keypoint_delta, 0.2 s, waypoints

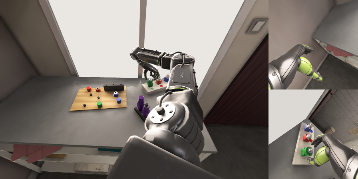R 120 464 655, 2 100 -1, 100 -2 7, 49, tips 13 15 124, 24 78 125, 6 78 126, -10 41 58, -22 41 53. L -547 344 72, 0 100 0, 89 0 -46, 96, tips 15 12 123, 21 -106 124, 4 -106 125, -13 -107 122, -28 -104 102. Base. Head -63 41. Camera 575, 0 66 75, 100 0 0

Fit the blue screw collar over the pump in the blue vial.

R469479490500500499499500506t501500500i500500500m501500499r500500504l501498504 L500500500 E500500
